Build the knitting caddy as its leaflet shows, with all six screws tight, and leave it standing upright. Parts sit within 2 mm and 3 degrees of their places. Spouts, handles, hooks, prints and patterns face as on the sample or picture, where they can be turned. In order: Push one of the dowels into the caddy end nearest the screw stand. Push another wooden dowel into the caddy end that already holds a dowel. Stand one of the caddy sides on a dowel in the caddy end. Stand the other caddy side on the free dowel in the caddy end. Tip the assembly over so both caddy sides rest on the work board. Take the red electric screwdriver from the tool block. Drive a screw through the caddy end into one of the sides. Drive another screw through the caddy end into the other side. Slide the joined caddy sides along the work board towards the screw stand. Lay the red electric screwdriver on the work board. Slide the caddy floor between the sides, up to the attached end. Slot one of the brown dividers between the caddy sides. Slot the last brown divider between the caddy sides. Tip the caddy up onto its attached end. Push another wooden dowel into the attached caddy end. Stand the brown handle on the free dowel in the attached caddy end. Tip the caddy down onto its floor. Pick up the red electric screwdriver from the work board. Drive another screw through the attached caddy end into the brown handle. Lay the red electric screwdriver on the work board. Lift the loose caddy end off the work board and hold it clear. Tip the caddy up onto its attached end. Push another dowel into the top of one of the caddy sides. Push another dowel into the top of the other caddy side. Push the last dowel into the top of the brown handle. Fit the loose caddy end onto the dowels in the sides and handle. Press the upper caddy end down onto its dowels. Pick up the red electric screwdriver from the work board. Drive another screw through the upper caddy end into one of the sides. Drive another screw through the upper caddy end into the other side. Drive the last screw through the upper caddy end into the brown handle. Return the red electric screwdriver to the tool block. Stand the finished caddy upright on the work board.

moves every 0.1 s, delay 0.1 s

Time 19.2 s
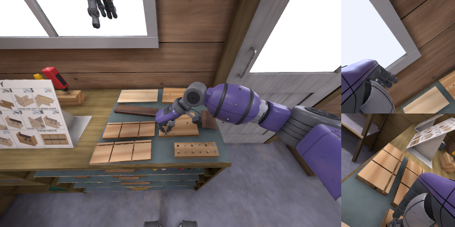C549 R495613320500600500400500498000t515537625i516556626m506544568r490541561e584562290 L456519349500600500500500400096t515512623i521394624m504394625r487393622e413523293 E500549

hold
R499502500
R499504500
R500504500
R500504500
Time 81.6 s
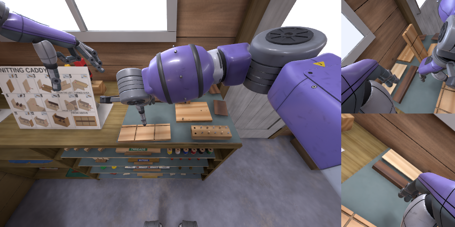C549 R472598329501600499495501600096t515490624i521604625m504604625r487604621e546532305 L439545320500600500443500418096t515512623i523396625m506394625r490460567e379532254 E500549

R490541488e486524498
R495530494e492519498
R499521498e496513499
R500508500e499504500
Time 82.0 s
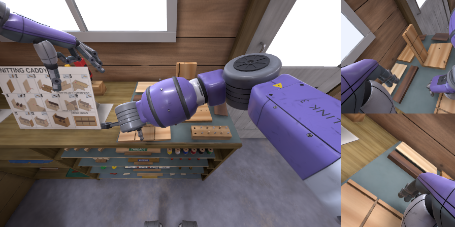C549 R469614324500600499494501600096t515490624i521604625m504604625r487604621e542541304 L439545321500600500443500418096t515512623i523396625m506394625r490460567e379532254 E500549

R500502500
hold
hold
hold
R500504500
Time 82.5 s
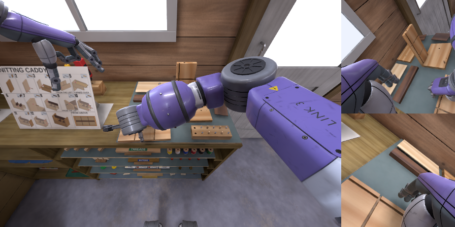C549 R469615324500600500494500600096t515490624i521604625m504604625r487604621e541541304 L439545320500600500443500418096t515512623i523396625m506394625r490460567e379532254 E500549

R500508500
R500512500
R500515500
R500514500
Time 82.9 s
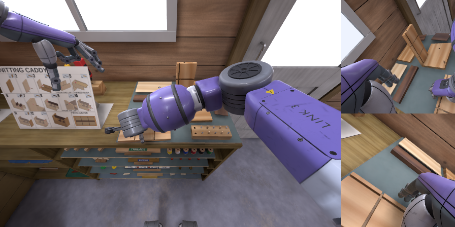C549 R469619324500600500494501600096t515490624i521604625m504604625r487604621e541544304 L439545320500600500443500418096t515512623i523396625m506394625r490460567e379532254 E500549

R500510500
R500505499
hold
R500500500
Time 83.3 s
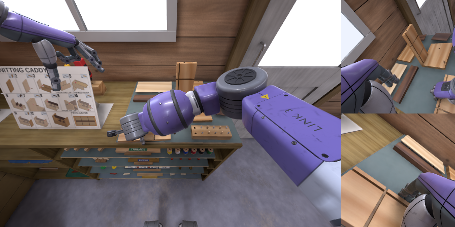C549 R469622324500600500494500600096t515490624i521604625m504604625r487604621e540546303 L439545320500600500443500418096t515512623i523396625m506394625r490460567e379532254 E500549

hold
Rt500505501i500496501m500497500r500497500
Rt500507501i500494501m500495500r500495500
Rm500495500r500495500
Rt499504500i500496500m500495500r500495500
Rt499498500i500502500m500495500r500495500
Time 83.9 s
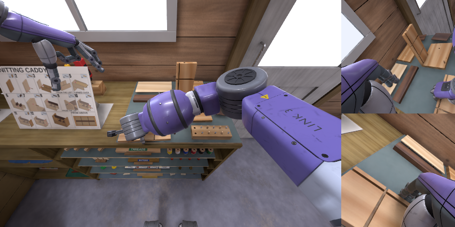C549 R469622324500600500494501600087t516496625i521598626m504599625r487599621e540546303 L439545320500600500443500418096t515512623i523396625m506394625r490460567e379532254 E500549

Rm500495500r500495500
Rt500506501i500497500m500499500r500496500
Rt501525501i500487501m500497500
Rt502540499i500479501m500493500r500495501
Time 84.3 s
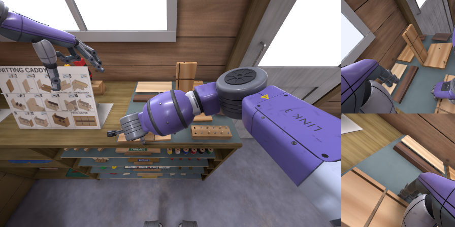C549 R469622324500600499494501600084t516497625i521596626m504597625r487596621e540546303 L439545320500600500443500418096t515512623i523396625m506394625r490460567e379532254 E500549

Rt501542497i500478501m500489500r500493501
Ri499477501m500487500
hold
hold
Ri500477501
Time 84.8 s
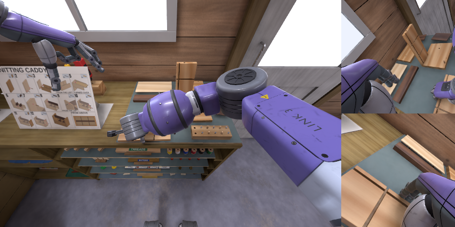C549 R469622324500600499494501600082t516500625i520596626m504597625r487596622e540546303 L439545320500600500443500418096t515512623i523396625m506394625r490460567e379532254 E500549

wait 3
Rt499539497r501493501
hold
hold
R500496500 L507499502500501500500t500491502i500505501m500506500
R501491500500500501500 L517497505500502500500t500485502i500511501m500511500
R503484501500500502500t498539496e507488502 L530495509500504500500t500486501i500510500m500512500
R506478502499499503500e514484503 L541494511500505500500m500512500
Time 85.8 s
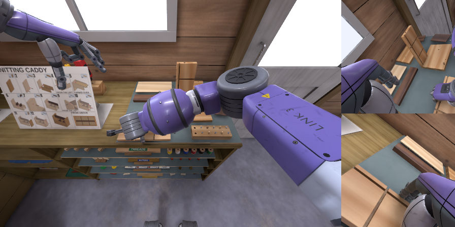C549 R469620324500600499494500600082t516500625i521596626m504597625r487596622e542543304 L444544322500600500441500419085t515503624i523405627m506401625r490460567e382532261 E500549

R512473504498498507500e529484503 L548493513500506500500i501506499m500512500
R519472506497498511500e544486501 L552493514500507500500i501510500m500512500
R525471508496497515500e555487497 L554492515500507500500t500499498i500511500m500512500
R527472509495496516500e559490492 L553492514500507500500t500493500i500511500m500511500
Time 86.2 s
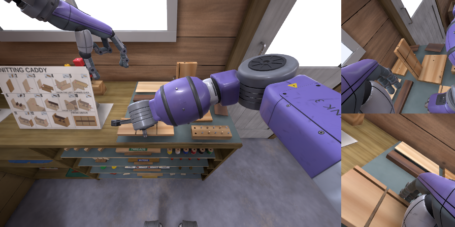C549 R474609326487599496491503600082t514499625i521596626m504596625r487596622e559537304 L464541328500600500433500425066t515496625i524415626m506416625r490460567e395531279 E500549

R528472509495496516500e559492487 L552492514500507500500t500488500i500505500m500505500
R529471509495496517500e557493482 L552491515501507500500t500489500i500505500m500504500
R528473509495496517500e551494479 L551492514501507500500t500496500i500501500m500501500
R528473509495496517500e547494477 L552493514500507499500t500494499i499507499m500506499r500500498
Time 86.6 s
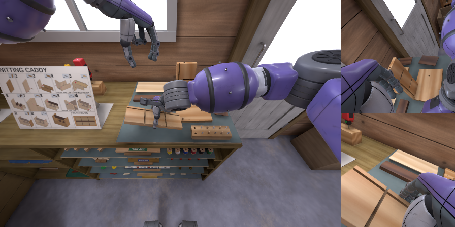C549 R485597330464593488484507598082t514499625i521596626m504596625r487596622e582534297 L486538334499600499426499433046t515485625i524423626m506424625r490459567e412527293 E500549

R528472509495496517500e542493476 L553492514500507499500t500499500i500502500m500501500r500500499
R529473509495496517500t501539497i500477501r501493500 L553493515500507500500t500497500i500502500m500502500
R528474510495496517500 L552491515501507500500t500486498i500506499m500505499r500500499
R527479509495496516500 L550493514501507500500t500498500i500499500m500499500r500500501
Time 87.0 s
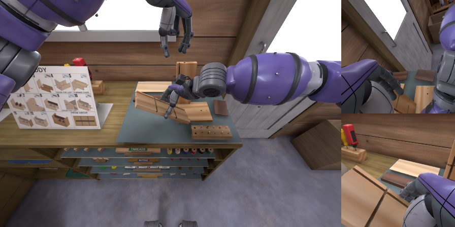C549 R497584333443579478476509597082t514499625i521596626m504596625r487596622e599532287 L509534341499600499419499441040t515482624i524426626m506427625r490459565e433522301 E500549

R527485510495496517500 L548493513501506499500i500498500
R527492510495496517500t502540497 L545493512501506499500
R527497509495496516500 L534494510i500499500e534488499
R527501509495496517500 L522497507501503500500
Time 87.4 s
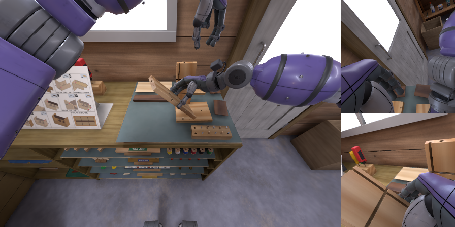C549 R508578337427561469468510594082t514499625i521596626m504596625r488596621e607540279 L529531346500600499414499449039t515480624i524426625m506426625r490459566e453517303 E500549

R525502508495496517500 L509498503
R525503508495495517500
R525501509496495517500
R526502509495496517500t503540497
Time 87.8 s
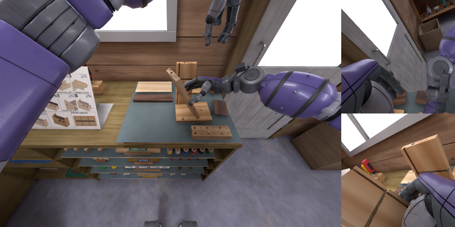C549 R518578341417540460460508591082t514499625i521596626m504596625r488596621e607553274 L533531347499600500413499450039t515480624i524426625m506426625r490459566e456516302 E500549

R526502509495496517500e489528498
R525502508495496517500e485529501
R523503507495496516500e482525504
R521503507496496514500e481520507
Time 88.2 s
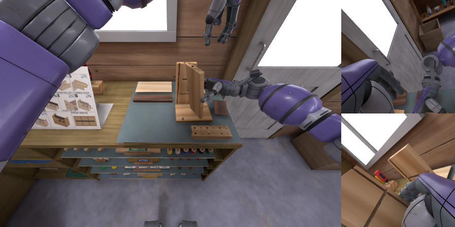C549 R530578344413515453453503588082t515499625i521596626m504596625r488596621e601565275 L533531347500600500413500450039t515480624i524426625m506426625r490459566e455516303 E500549

R516502506497497511500e484514507 L500500500
R510502503498498507500e489510505
R504499501499499504500e495504502
Re498501500
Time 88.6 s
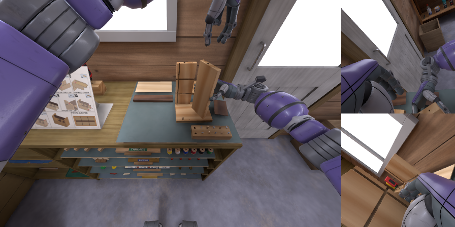C549 R536578346414500450450500586082t515499625i521596626m504596625r488596621e596569277 L533531347500600500413500450039t515480624i524426625m506426625r490459566e456516302 E500549

hold
hold
hold
hold
L500507500
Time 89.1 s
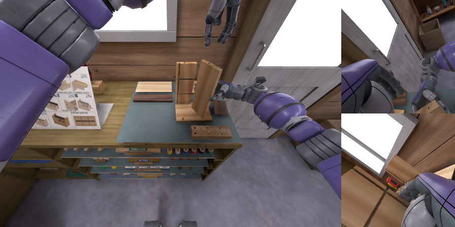C549 R536578346414500450450500586082t515499625i521596626m504596625r488596621e596569277 L533531347500600500413500450039t515480624i524426625m506426625r490459566e456516302 E500549

L501515500499500500500
L501526501
L501532501500499500500
L500533501
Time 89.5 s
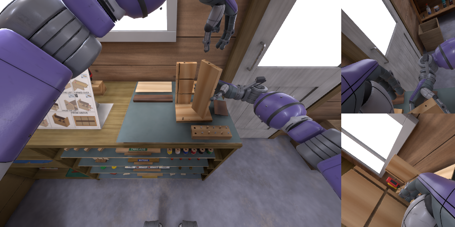C549 R536578346414500450450500586082t515499625i521596626m504596625r488596621e596569277 L533539348499600499413499450039t515480624i524426625m506426625r490459566e454522304 E500549

L500532500
L500528499
L500524499499500500500
L500516500
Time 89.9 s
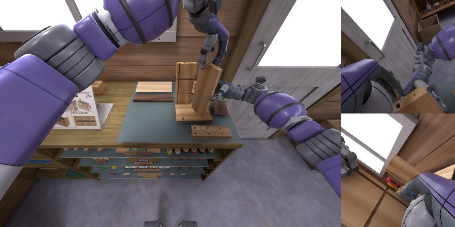C549 R536578346414500450450500586082t515499625i521596626m504596625r488596621e596569277 L533552348499600499414499450039t515480624i524426625m506426625r490459566e451530304 E500549

Ri499477501m501488500r500493501 L500511500e497503500
L500506500
hold
hold
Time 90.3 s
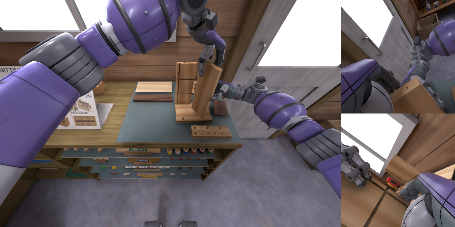C549 R536578346414500450450500586082t515499625i520596626m504596625r487596622e596569277 L533556348499600499414499450039t515480624i524426625m506426625r490460566e450531304 E500549

hold
Lt500495500i500505500m500505500
hold
Lt500495500i500505500m500505500
Lt500496500i500505500m500505500
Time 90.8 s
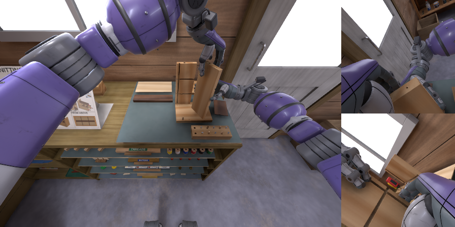C549 R536578346414500450450500586082t515499625i520596626m504596625r487596622e596569277 L533556348499600499414499450030t515476624i524430625m506431625r490459566e450531304 E500549

Lt500496500i500505500m500505500
Lt500496500i500505500m500505500
Lt499496500i500505500m500505500
Lt499496500i500505500m500505500
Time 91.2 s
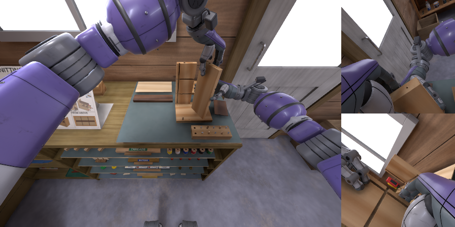C549 R536578346414500450450500586082t515499625i520596626m504596625r487596622e596569277 L533556348499600499414499450020t515472624i524436625m506437625r490459566e450531304 E500549

Lt500496500i500505500m500505500
Lt500496500i500505500m500505500
Lt500498500i500505500m501500500
Lt501493498i499503499m500503498r500500499
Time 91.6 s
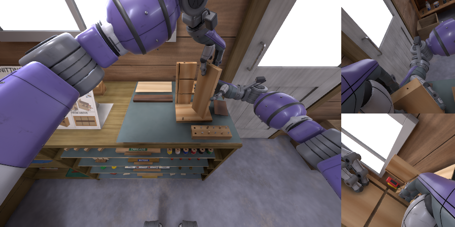C549 R536578346414500450450500586082t515499625i520596626m504596625r487596622e596569277 L533556348499600498414499450014t515469625i524441626m506440626r490459566e450531304 E500549

Lt502478492i498509496m499509495r500500497
Lt504466485i497515493m499516492
Lt505465483i497518492m499517491r500500497
Lt505465483i497519492m499518491r500500497
hold
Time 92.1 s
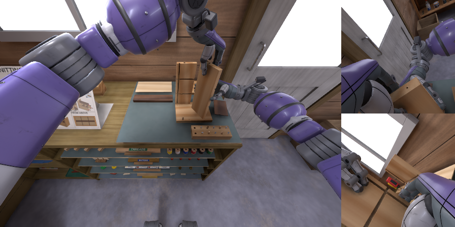C549 R536578346414500450450499586082t515499625i520596626m504596625r487596622e596569277 L533556348499600499414499450010t515466624i524441625m507441625r490459562e450531304 E500549

Lr500500497
Lr500499497
hold
Lr500499497
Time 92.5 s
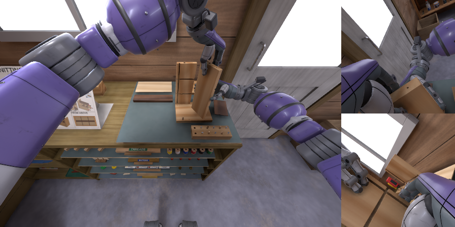C549 R536578346414500450450499586082t515499625i520596626m504596625r487596622e596569277 L533556348499600499414499450010t515466624i525442625m507441625r490459559e450531304 E500549

hold
hold
Lr500499499
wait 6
Rt500520501i500488501m500494500r500497500
Rt501500500i500499500m500499500r500500501
Rt500499500i500501500m500501500r500501500
Rt500499500i500502500m500502500r500502500
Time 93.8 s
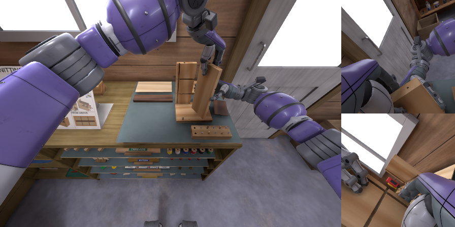C549 R536578346414500450450500586085t516496624i520597626m504597625r487596622e596569277 L533556348499600499414499450010t515466624i525442625m507441625r490457556e450531304 E500549

Rt500499500i500502500m500503500r500503500
Rt500499500m500503500r500503500
Rt500493499i500506499m500508500r500509500
Ri500506499
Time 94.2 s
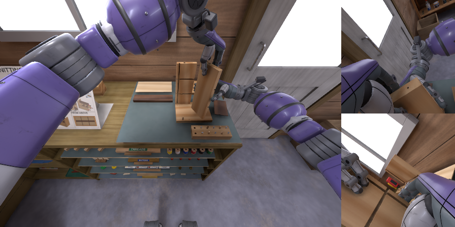C549 R536578346414500450450500586092t515494624i520600625m504601626r487601622e596569277 L533556348499600499414499450010t515466624i525442625m507441625r490457556e450531304 E500549

Ri501505499
hold
Rt500499500i500501500
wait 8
R501500501
R504500503e496503501
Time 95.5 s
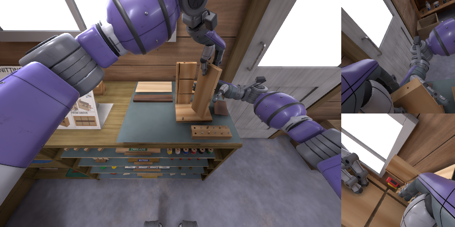C549 R536578346414500450450500586096t515488623i521604625m504606625r487607622e596569277 L533556348499600499414499450010t515466624i525442625m507441625r490457556e450531304 E500549

R508500505e493504503
R511500506e492502505
R512500507e493499506
R509500505e494499505
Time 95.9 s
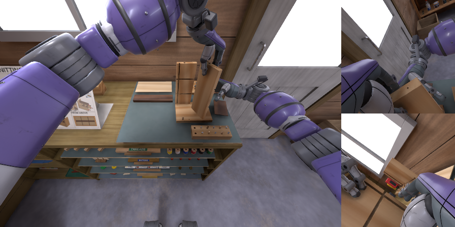C549 R539578348414500450450500586096t515488623i521604625m504606625r487607622e593570279 L533556348499600499414499450010t515466624i525442625m507441625r490457556e450531304 E500549

hold
hold
Lt506465482i495519491
hold
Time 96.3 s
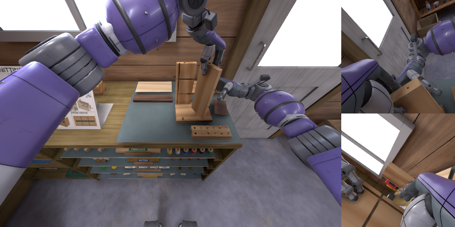C549 R541578349414500450450500586096t515488623i521604625m504606625r487607622e592570280 L533556348499600499414499450010t515466624i525442625m507441625r490457556e450531304 E500549

Lt502481495i496514494m498514492
Lt501479494
Lm499512493
hold
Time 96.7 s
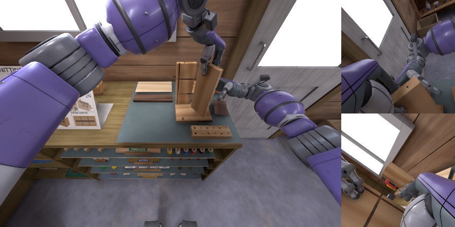C549 R541578349414500450450500586096t515488623i521604625m504606625r487607622e592570280 L533556348499600498414499450010t516469625i521442625m504444623r490457556e450531304 E500549

Lt501477493
Lm500510495
Lt500478494
hold
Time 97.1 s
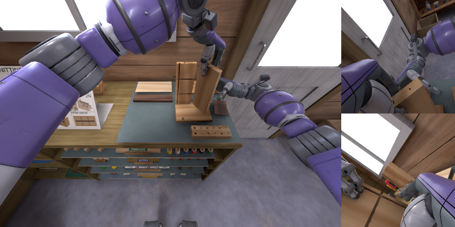C549 R541578349414500450450500586096t515488623i521604625m504606625r487607622e592570280 L533556348499600498414499450010t516469626i521442625m504444623r490457556e450531304 E500549

hold
hold
R506499503500500499500 L499499499500498500500
R511498505501500498500 L497499499500495500500
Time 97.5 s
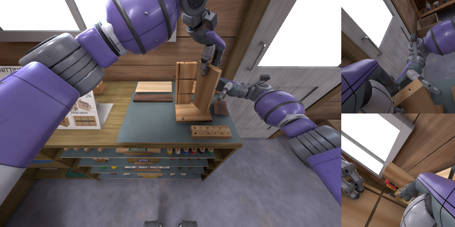C549 R541578349414500450450500586096t515488623i521604625m504606625r487607622e592569280 L533556348499600498414499449010t515469626i521442625m504444623r490457556e450531304 E500549

R514494503503500495500e500494503 L493499499499490500500
R515491499506500491500 L491499499498486500500
R512487493508499487500 L490498498497484500500
R508484489510499485500 L490498498497483500500
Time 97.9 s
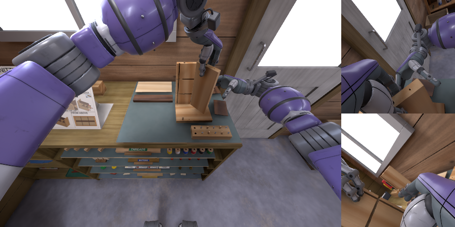C549 R547576350414512450450499586096t515488623i521604625m504606625r487607622e596566280 L531556347500600496423497436010t515469626i521442625m504444623r490457556e447530304 E500549

R506483487510499484500 L489498498497483500500
R506483486510499484500 L489499497497483500500
R506483486510499484500 L488499498497482501500
R505484486510499484500 L489499498498483501500
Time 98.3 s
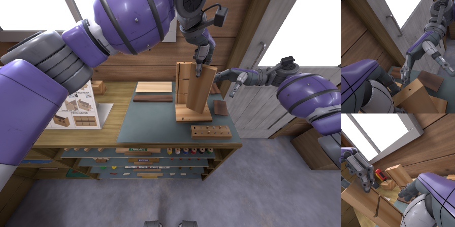C549 R550570344421539452448499585096t515488623i521604625m504606625r487607622e606560273 L526555346501600492442494419010t515469626i521442625m504444623r490457556e444529304 E500549

R505483486511499484500 L489499498497483500500
R505484486510499485500 L489499498497483500500
R505483486510499484500 L489498498497482500500e496493499
R505483486510499484500 L489498498498482500500
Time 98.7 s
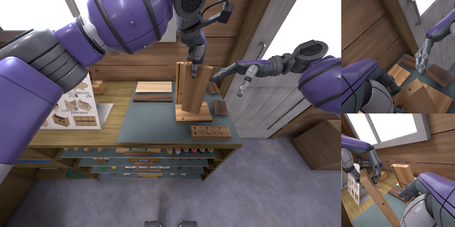C549 R553564339434563459446498584096t515488623i521604625m504606625r487607622e613552267 L521555345504599488465490407010t515469626i521442625m504444623r490457556e442527303 E500549

R504484485510499484500 L490501498498484500500
R504485486510499484500 L491505498497487501500
R504485486510499484500 L494509498498491501500
R504485486510499484500e509482489 L497512499499494500500
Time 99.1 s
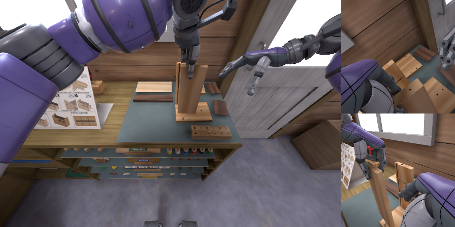C549 R556558333452583470445498583096t515488623i521604625m504606625r487607622e617545263 L517556344506599486487487402010t515469626i521442625m504444623r490457556e441527303 E500549

R504484485510499484500 L498512499
R504484485510499484500 L499509500
R504485485510499484500 L500505500
R504486485510499485500
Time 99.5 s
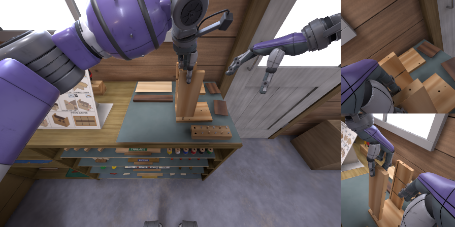C549 R558551327474595484444499583096t515488623i521604625m504606625r487607622e620539259 L516561344507599486490486401010t515469626i521442625m504444623r490457556e441530303 E500549

R504487486509499485500
R503487487509499486500
R502490490507499489500
R501494494504499493500
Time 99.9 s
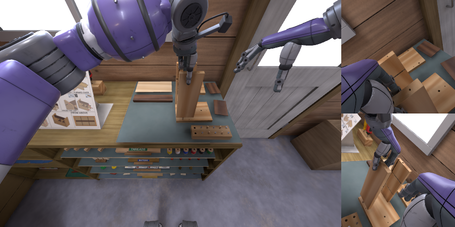C549 R561546322495600497443499582096t515488623i521604625m504606625r487607622e621535257 L516561344507599486490486401010t515469626i521442625m504444623r490457556e441530303 E500549

R501497497
R500499499500500499500
hold
hold
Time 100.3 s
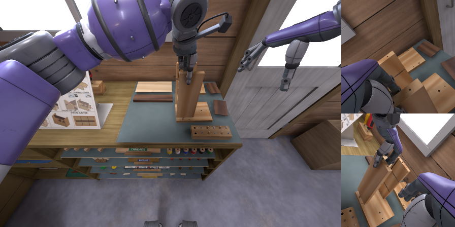C549 R561545321500600500442500582096t515488623i521604625m504606625r487607622e621535257 L516561344507599486490486401010t515469626i521442625m504444623r490457556e441530303 E500549

L501501499
L501502497
L501502498
hold
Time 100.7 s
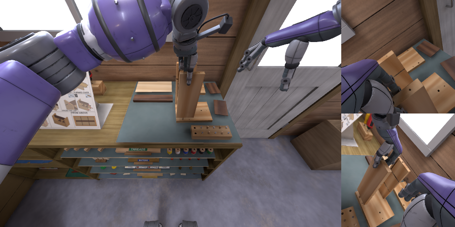C549 R561545321500600500442500582096t515488623i521604625m504606625r487607622e621535257 L517562343507599486490486401010t515469626i521442625m504444623r490457556e441530303 E500549

hold
hold
L501499499
hold
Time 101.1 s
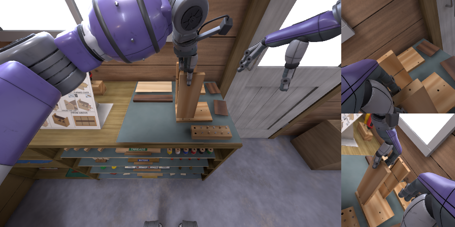C549 R561545321500600500442500582096t515488623i521604625m504606625r487607622e621535257 L517562343507599486490486401010t515469626i521442625m504444623r490457556e441530303 E500549

hold
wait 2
L499499501
hold
hold
